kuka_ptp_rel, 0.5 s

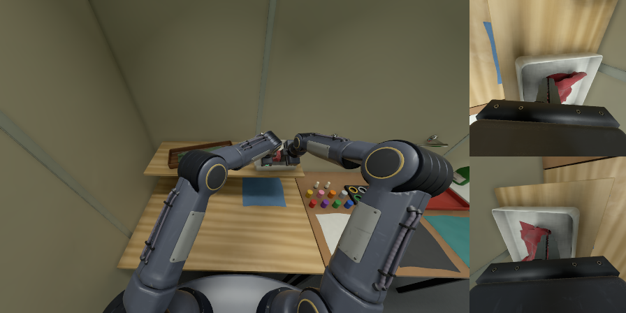R joints 3 34 1 84 -22 32 -85, 641 -250 287, 50 8 -86, -86 -2 -50, 3. L joints -38 65 -1 53 -38 51 -37, 639 -150 287, 50 -8 -86, 86 1 50, 2. Torso joints 594. Base. Head 0 42. Camera 58 -2 835, 74 0 -67, 0 -100 0

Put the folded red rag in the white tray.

R: PTP_REL {A1 -0.07, A2 0.20, A3 -0.01, A4 -0.27, A5 0.17, A6 1.29, A7 0.19}
R: GRIP(1.7)
L: PTP_REL {A1 0.29, A2 0.14, A3 0.62, A4 -0.42, A5 0.73, A6 1.03, A7 -0.70}
L: GRIP(0.0)
